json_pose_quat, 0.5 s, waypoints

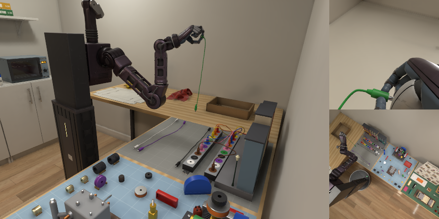R 265 -574 490, 59 -76 -27, 6 -29 95, 2, tips 16 28 90, 16 47 92, 5 38 53, -8 36 47, -18 35 43. Base. Camera -612 -1045 490, 74 58 -35, 63 -78 3
{"arm": {"position": [0.265, -0.574, 0.490], "rotation": [0.558, 0.769, 0.209, 0.233], "gripper": 0.002, "thumb": [0.016, 0.028, 0.090], "index": [0.016, 0.047, 0.092], "middle": [0.005, 0.038, 0.053], "ring": [-0.008, 0.036, 0.047], "little": [-0.018, 0.035, 0.043]}, "base": [0.000, 0.000, 0.000]}

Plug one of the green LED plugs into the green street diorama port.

{"arm": {"position": [0.358, -0.569, 0.434], "rotation": [0.473, 0.749, 0.322, 0.332], "gripper": 0.000, "thumb": [0.016, 0.034, 0.088], "index": [0.016, 0.042, 0.089], "ring": [-0.009, 0.036, 0.047], "little": [-0.018, 0.036, 0.043]}}
